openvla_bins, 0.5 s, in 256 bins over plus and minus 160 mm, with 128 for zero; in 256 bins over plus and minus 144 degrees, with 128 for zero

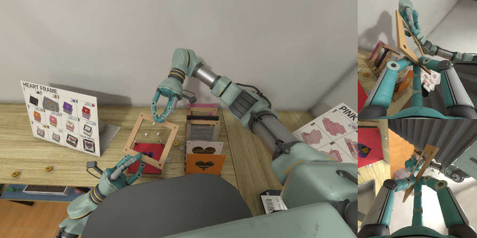R -68 0 498, -36 92 -16, -19 -24 -95, 0, tips 0 -11 146, 6 4 145, -4 4 145. L -132 129 481, 73 -68 6, -15 -25 -96, 5, tips 0 12 147, 8 -6 147, -7 -5 147. Base. Camera 668, 0 -64 -76

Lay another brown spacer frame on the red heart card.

127 129 129 128 128 128 14 128 119 134 137 134 138 119 134 139 127 129 129 128 128 128 40 128 115 119 113 137 115 142 137 114 128 128 128
